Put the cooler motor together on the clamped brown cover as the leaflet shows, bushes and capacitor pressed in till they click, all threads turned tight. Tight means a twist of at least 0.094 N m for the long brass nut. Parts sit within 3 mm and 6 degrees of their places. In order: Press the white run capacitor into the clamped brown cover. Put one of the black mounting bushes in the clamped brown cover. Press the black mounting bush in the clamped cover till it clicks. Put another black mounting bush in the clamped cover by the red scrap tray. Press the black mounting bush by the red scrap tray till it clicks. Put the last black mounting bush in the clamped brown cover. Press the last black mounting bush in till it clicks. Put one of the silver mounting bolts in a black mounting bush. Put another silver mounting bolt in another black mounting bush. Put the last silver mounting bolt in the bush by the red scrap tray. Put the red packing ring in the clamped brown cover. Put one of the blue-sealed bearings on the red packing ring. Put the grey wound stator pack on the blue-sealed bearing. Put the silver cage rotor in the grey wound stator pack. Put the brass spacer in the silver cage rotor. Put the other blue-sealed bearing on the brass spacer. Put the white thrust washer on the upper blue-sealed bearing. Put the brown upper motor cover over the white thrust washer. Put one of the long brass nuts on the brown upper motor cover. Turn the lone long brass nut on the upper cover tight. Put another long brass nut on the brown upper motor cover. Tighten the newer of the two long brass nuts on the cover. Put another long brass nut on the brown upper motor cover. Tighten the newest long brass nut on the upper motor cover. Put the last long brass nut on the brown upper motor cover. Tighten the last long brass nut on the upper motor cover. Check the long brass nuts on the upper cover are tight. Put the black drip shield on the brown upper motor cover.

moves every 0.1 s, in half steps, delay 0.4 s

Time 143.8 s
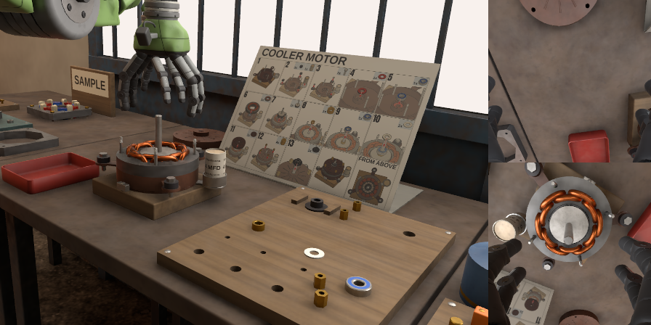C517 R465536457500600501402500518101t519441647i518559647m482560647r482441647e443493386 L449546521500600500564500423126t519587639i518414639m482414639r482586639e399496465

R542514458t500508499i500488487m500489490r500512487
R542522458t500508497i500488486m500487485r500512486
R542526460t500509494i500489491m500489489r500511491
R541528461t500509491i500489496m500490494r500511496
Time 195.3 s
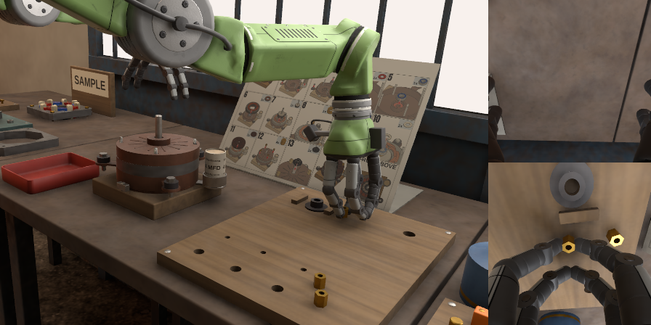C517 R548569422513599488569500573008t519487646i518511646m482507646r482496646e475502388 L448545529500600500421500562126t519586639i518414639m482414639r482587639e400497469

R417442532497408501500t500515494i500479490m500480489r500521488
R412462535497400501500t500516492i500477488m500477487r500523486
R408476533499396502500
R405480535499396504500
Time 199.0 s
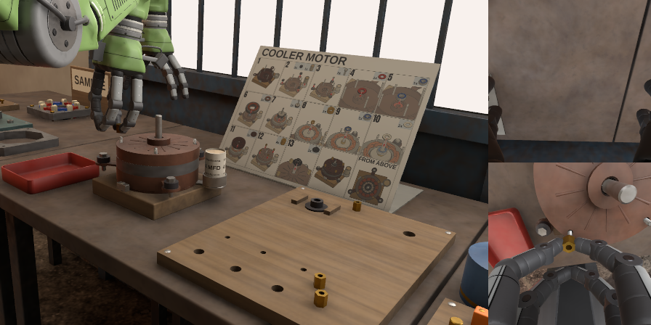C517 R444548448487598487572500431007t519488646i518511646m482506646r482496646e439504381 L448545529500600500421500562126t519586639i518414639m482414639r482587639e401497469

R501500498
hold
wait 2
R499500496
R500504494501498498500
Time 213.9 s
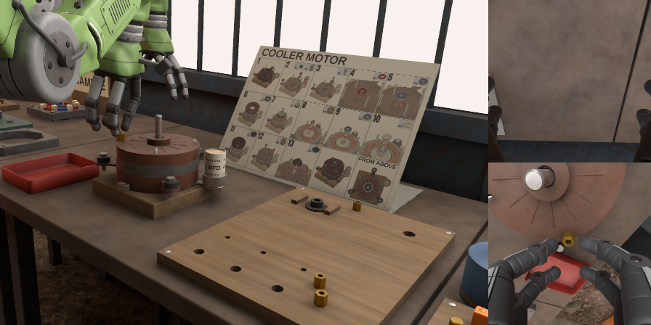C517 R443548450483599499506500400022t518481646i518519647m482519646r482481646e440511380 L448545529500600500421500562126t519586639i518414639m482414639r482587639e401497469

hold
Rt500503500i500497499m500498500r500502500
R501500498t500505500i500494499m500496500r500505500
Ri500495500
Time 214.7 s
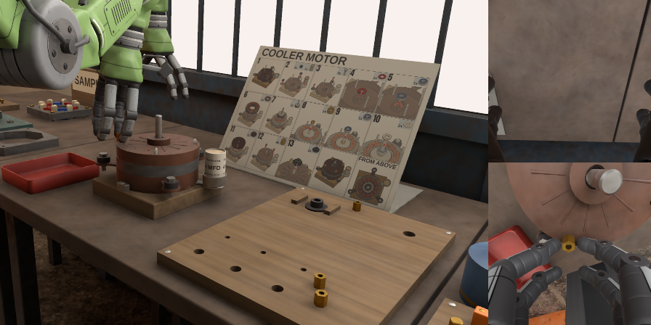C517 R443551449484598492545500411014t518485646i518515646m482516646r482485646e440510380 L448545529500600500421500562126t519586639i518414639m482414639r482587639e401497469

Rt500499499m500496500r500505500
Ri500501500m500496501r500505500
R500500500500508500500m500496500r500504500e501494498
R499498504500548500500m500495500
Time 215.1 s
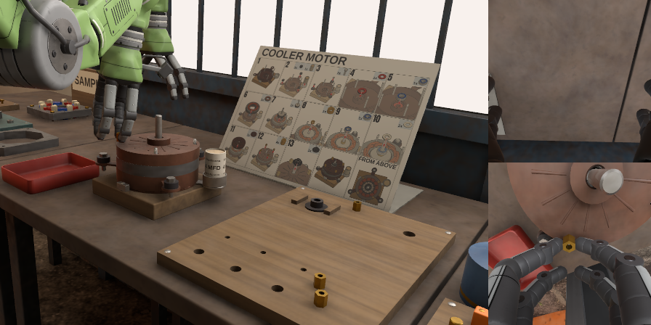C517 R443551449484598492545500411011t519486647i518513647m482512646r482490647e440510380 L448545529500600500421500562126t519586639i518414639m482414639r482587639e401497469

R497498509500592500500t500503499i500495498m500495498r500505498
R498500512501614498500t500508497i500487495m500488494r500512494
R502498513503618499500t500513495i500480491m500482490r500519490
R504498512502618501500t500513495i500480491m500481490r500520489
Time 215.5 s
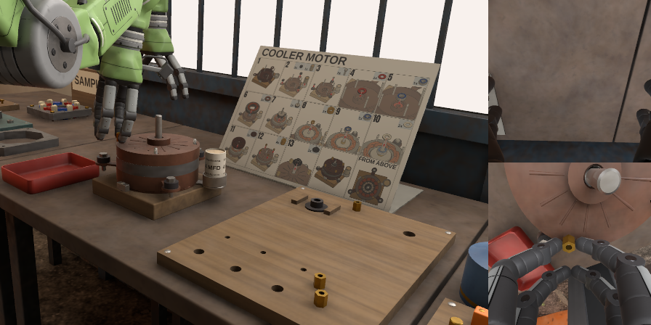C517 R443551449483598494532500405013t519485646i518514647m482508647r482494647e440509380 L448545529500600500421500562126t519586639i518414639m482414639r482587639e401496469

R507498509502618501500
R510498508500618500500
R511498504500616500500t500513494
R512498502500618500500
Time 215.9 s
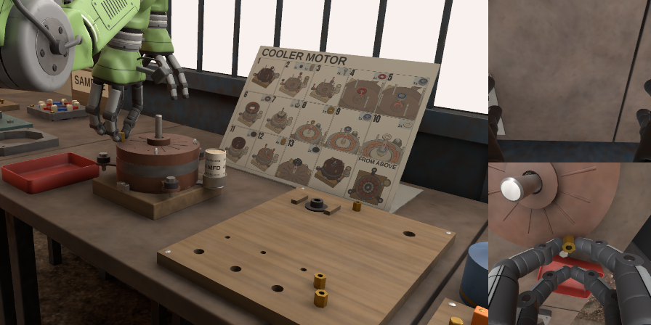C517 R443551453485599507458500409008t518487646i518512646m482506646r482495646e439510376 L448545529500600500421500562126t519586639i518414639m482414639r482587639e401497469

R513498498500618500500
R515498495500618500500
R513498492500618500500
R510498489501618498500
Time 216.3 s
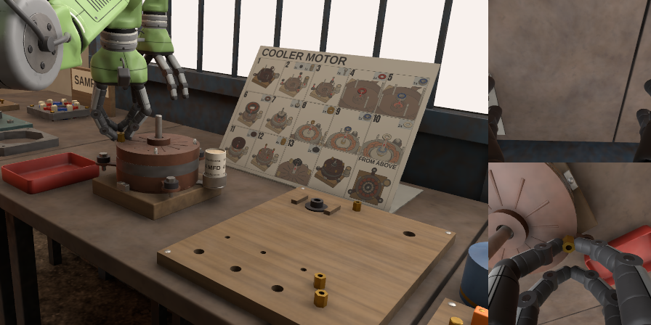C517 R446551455496598517403500475008t518487646i518511646m482506646r482496646e438509371 L448545529500600500421500562126t519586639i518414639m482414639r482587639e401497469

R509498486500618500500
R505498485500618500500
R504498482500618500500
R500498483502618501500
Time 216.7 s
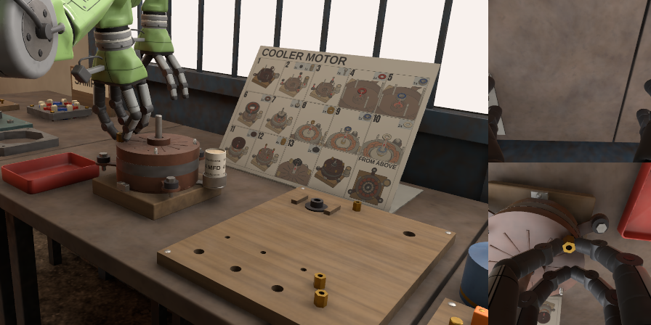C517 R449551454510599514419500559008t518488646i518512646m482506646r482496646e437506370 L448545529500600500421500562126t519586639i518414639m482414639r482587639e401497469

R498498482502620501500
R493498483500618500500e502484526
R491498484500618500500e503494527
R488498487502618501500e505490521 Le502502501
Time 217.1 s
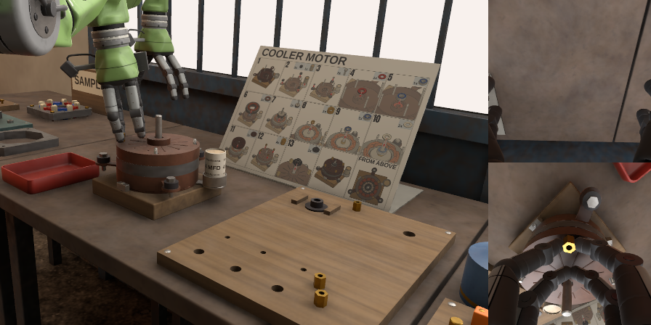C517 R451551451518598499505500600008t518488646i518512646m482506646r482496646e437498374 L448545529500600500421500562126t519586639i518414639m482414639r482587639e401497469

R487498489502618501500e505490517
R486498493499620502500e505492515 Le502504501
R485498495499610502500e505498510
R490498499500570500500e503502503
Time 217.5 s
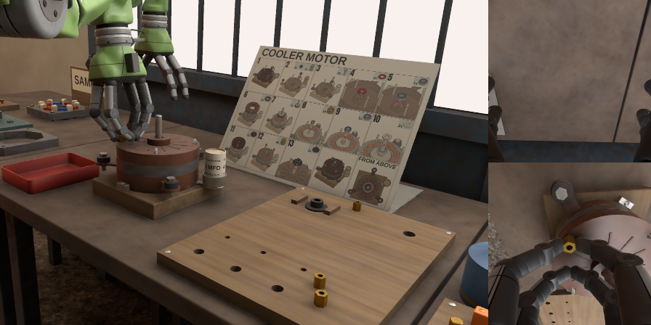C517 R450551448512598488573499569008t518488646i518512646m482506646r482496646e437496378 L448545529500600500421500562126t519586639i518414639m482414639r482587639e401497469

R496498499500526500500e502502501
hold
R499498497
Rt500509496i500485494m500486493r500515493
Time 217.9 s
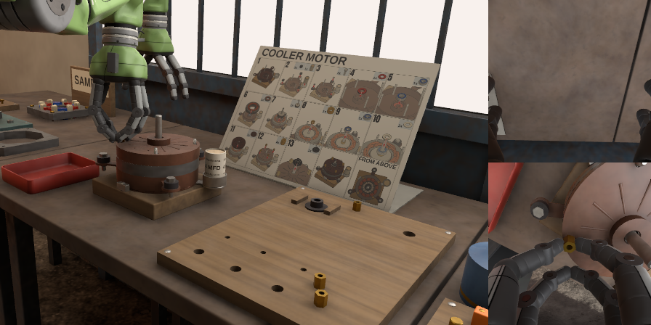C517 R447551447499598483600500491008t518488646i518512646m482506646r482496646e439495381 L448545529500600500421500562126t519586639i518414639m482414639r482587639e401498469

Rt500503499i500495498m500495498r500505498
R499496497t500499500i500501500m500501500r500499500
R499494497t500499500i500501500m500501500r500499500
R499492497t500498500i500501500m500501500r500498500
R499486497t500498500i500502500m500502500r500498500
R501484498501494498500t500494500i500505500m500507500r500493500
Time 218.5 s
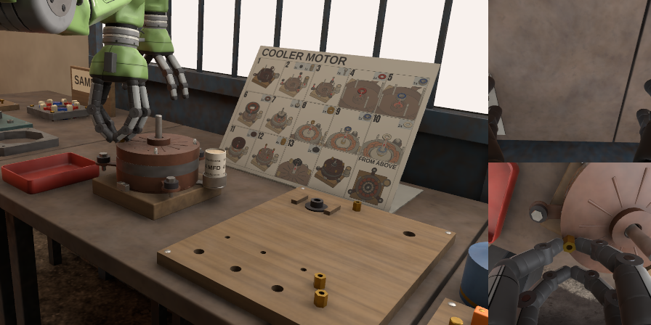C517 R447551447498598483599500489010t518487646i518513647m482507646r482495647e439495381 L448545529500600500421500562126t519586639i518414639m482414639r482587639e401498469

R505488498501454498500t500495500i500505499m500510500r500489500
R511496500500412500500t500498500i500503499r500490500
R512498502500392500500i500501500
R511500504500390500500e495522490
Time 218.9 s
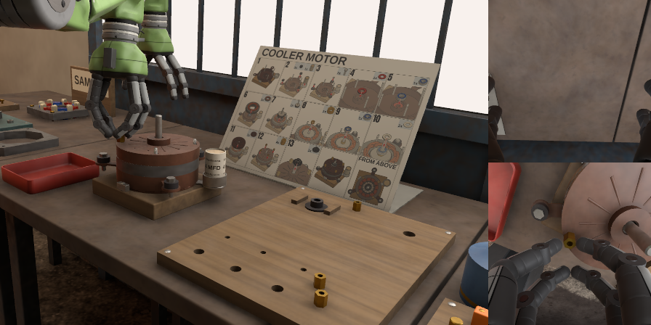C517 R447548447499599483600500491017t518483646i518516647m482510646r482491647e439493381 L448545529500600500421500562126t519586639i518414639m482414639r482587639e401498469

R509500505500388500500e496522486 Le502500501
R508498507500388500500
R507498509500388500500
R504500512500388500500
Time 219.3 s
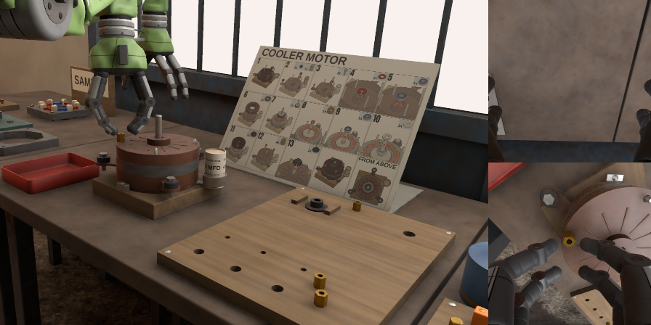C517 R449548448510599486580500559022t518481646i518519647m482518647r482482647e438498380 L448545529500600500421500562126t519586639i518414639m482414639r482587639e401498469

R500500513501388498500
R496498511501388498500
R494498511500388500500
R492500510498388499500
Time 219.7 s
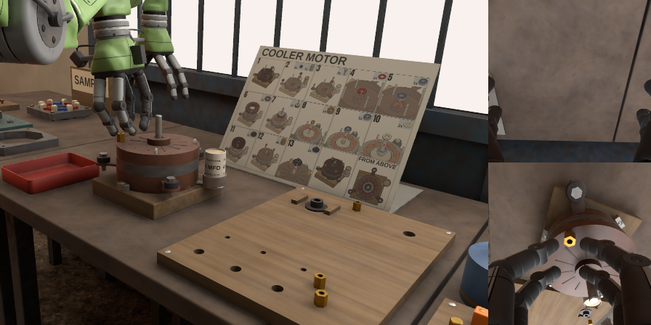C517 R451548450517599497520500598022t518481646i518519647m482519647r482481647e437503377 L448545529500600500421500562126t519586639i518414639m482414639r482587639e401498469

R489500507500388500500
R488500504500390500500
R487498502501390498500
R487498500500388500500
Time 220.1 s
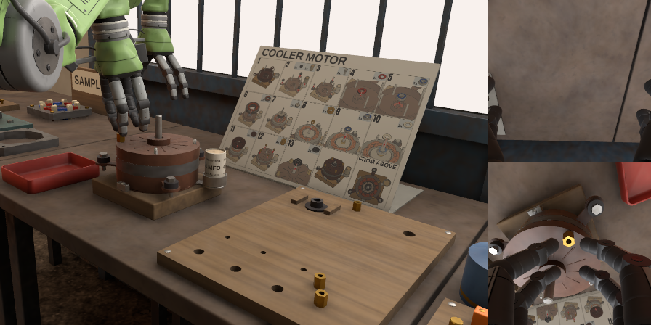C517 R450548453514598511441500581022t518481646i518519647m482519647r482481647e437510374 L448545529500600500421500562126t519586639i518414639m482414639r482587639e401498469

R486500497500388500500
R487500495500388500500
R486500493500388500500
R489500490500388500500
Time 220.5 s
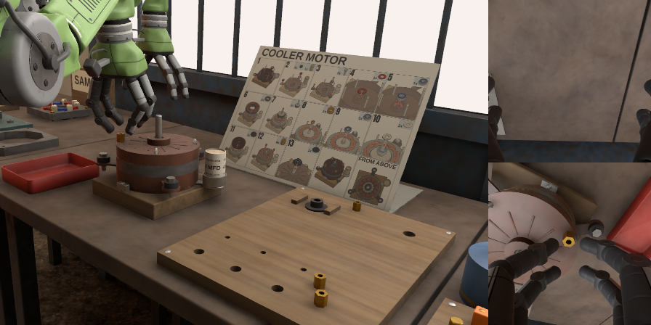C517 R447548455500598517400500501022t518481646i518519647m482519647r482481647e438514372 L448545529500600500421500562126t519586639i518414639m482414639r482587639e401498469

R492498487501388498500
R494498487500388500500e505478517 Le500502500
R495500485500388500500
R497502484500390500500
